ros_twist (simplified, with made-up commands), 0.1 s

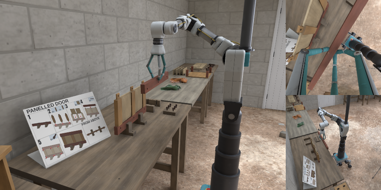R 435 62 1170, 0 0 -100, -100 -3 0, 15, tips 0 -22 199, 5 9 196, -4 9 196. Base. Camera -28 1254 1439, 41 -87 -28, -91 -42 0

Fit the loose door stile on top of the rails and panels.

twist: {linear: {x: 0.225, y: 0.010, z: -0.003}, angular: {x: 0.00, y: 0.00, z: 0.00}}
gripper: {position: 0.001}
thumb: {thumb_x: 0.000, thumb_y: 0.000, thumb_z: 0.000}
index: {index_x: 0.000, index_y: 0.000, index_z: 0.000}
middle: {middle_x: 0.000, middle_y: 0.000, middle_z: 0.000}
cmd_vel: {linear: {x: 0.000, y: 0.000}, angular: {z: 0.00}}
